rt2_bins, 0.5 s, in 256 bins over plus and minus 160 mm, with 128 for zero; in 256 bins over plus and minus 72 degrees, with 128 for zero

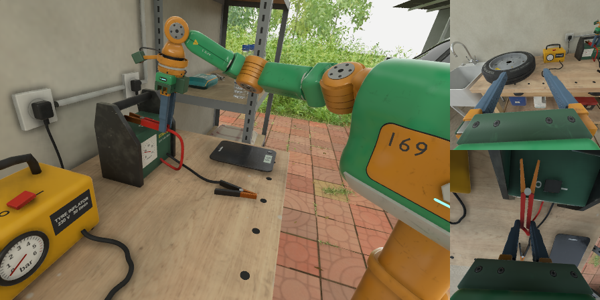R 318 -483 174, 10 -10 -99, -67 -75 1, 20. L 252 326 337, 78 -60 -17, -61 -79 -5, 80. Camera 478 97 404, -46 -77 -44, -88 47 9

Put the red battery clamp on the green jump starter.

0 153 106 125 125 123 128 223 129 128 128 128 128 128 0
